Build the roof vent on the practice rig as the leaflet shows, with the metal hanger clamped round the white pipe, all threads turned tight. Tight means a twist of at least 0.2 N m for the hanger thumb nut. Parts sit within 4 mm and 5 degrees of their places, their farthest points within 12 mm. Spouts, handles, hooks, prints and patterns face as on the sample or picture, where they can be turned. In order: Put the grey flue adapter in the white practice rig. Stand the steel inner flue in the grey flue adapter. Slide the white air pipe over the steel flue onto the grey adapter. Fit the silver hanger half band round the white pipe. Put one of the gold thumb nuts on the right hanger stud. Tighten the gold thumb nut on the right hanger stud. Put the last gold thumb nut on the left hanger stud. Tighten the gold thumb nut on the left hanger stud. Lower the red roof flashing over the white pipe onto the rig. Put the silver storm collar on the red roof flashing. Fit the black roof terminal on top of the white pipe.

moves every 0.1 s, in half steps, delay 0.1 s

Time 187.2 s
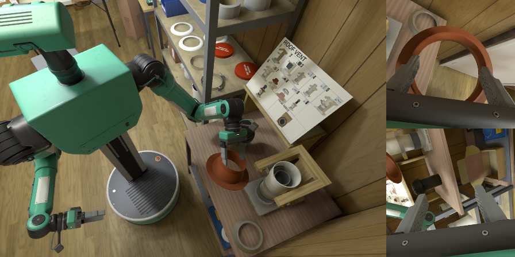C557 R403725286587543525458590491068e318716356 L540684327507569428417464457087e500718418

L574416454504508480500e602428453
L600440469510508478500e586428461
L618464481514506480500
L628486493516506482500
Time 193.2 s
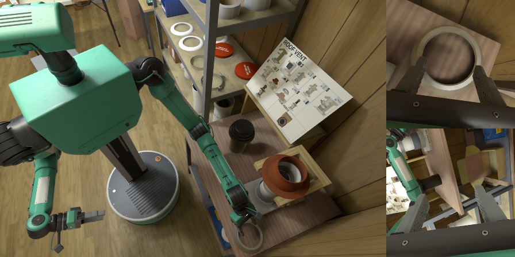C557 R403725285587543525458590491068e318716356 L562757276534582453420500440068e504716386

hold
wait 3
L500496502
L498494504
hold
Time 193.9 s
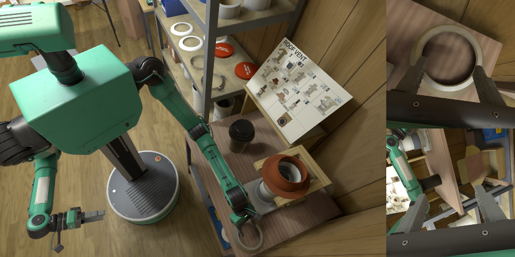C557 R403726286587543525458590492068e318716356 L562758276534582454420500440068e504716386

hold
hold
L506516494
L510532486
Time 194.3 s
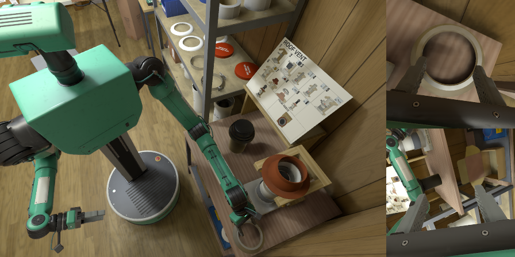C557 R403725286587543525458590491068e318716356 L562757276534582453420500440068e504716386

L512542480
L514540480
L510532484
L506520490498500500513
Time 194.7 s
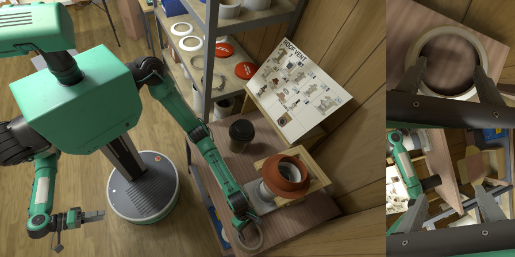C557 R403726285587543525458590492068e318716356 L565766272534582454420500440068e504715381

L502510496
hold
hold
L498498502500500500506
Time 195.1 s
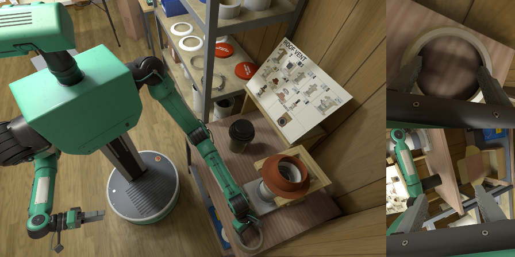C557 R403725286587543525458590491068e318716356 L566769271534581453420499440081e503715379

L500496502
L500494500500500500509
hold
L498492500
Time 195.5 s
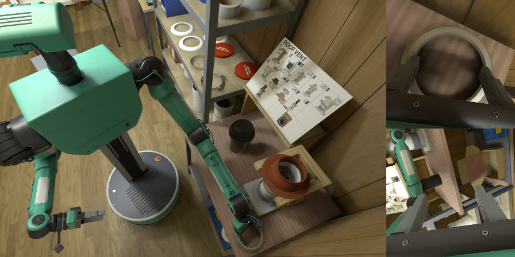C557 R403726286587543525458590492068e318716356 L566769271534581453420499440088e504715379

L498482502
L500474502
L500472502
L498476502
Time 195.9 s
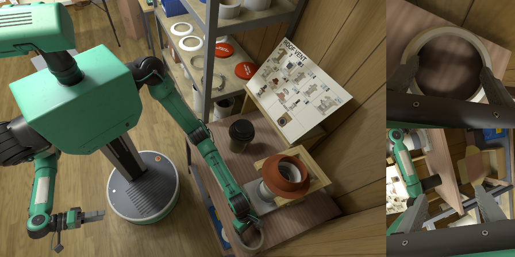C557 R403725285587543525458590492068e318716356 L566766271534581453420499440089e504714379

L498486502
hold
hold
L494476508
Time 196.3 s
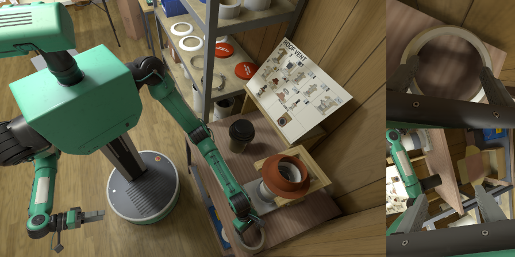C557 R403725286587543525458590491068e318716356 L566763271534581453420499440089e504714380

L488450516
L482418524498500500500
L478394526
L476378526496498500500
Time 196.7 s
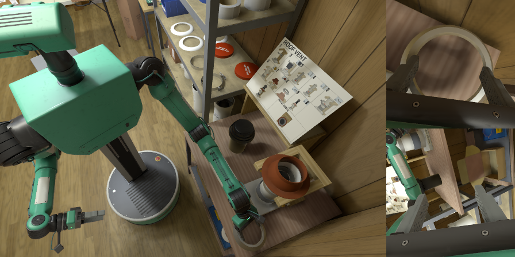C557 R403726285587543525458590491068e318716356 L564754274534581453420499440089e505715384

L476372524
L478368522496498500500
L480364520496498498500
L484364520496496498500
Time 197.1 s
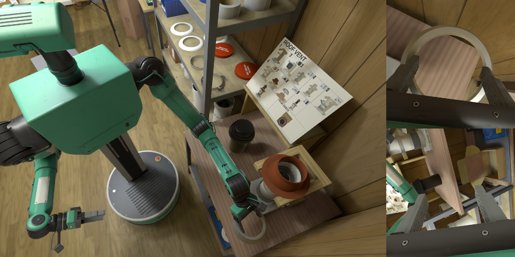C557 R403725286587543525458590492068e318716356 L559727279535580451421497439089e508714388

L490364520496496496500
L500364524498496496500
L512366528498494494500
L526372534498494494500
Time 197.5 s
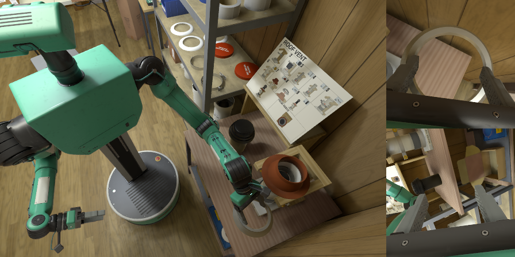C557 R403726285587543525458590491068e318716356 L557699284538578450422498437089e515708385

L542380542500494494500
L562394556500492494500
L576412566500488496500
L589442577500486500500
